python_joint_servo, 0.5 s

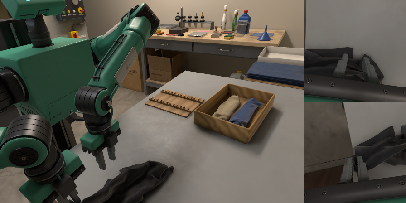R joints 100 69 -95 117 -80 87 -127, 500 -334 97, 1 13 -99, 10 99 13, 10. L joints 117 -10 -114 88 120 -65 85, 471 -178 75, 0 -1 -100, 1 100 -1, 33. Torso joints 501. Base. Camera 830 -488 514, -45 76 -48, 87 48 -6
right.servo_j([1.747, 1.209, -1.653, 2.034, -1.399, 1.511, -2.212])
right.gripper.move(0.010)
left.servo_j([2.038, -0.171, -1.985, 1.536, 2.096, -1.137, 1.478])
left.gripper.move(0.033)
torso.move(0.501)
base.move(0.000, 0.000, 0.000)

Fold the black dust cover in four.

right.servo_j([1.686, 1.304, -1.611, 2.009, -1.262, 1.360, -2.352])
right.gripper.move(0.006)
left.servo_j([2.003, -0.259, -2.026, 1.448, 2.110, -1.098, 1.620])
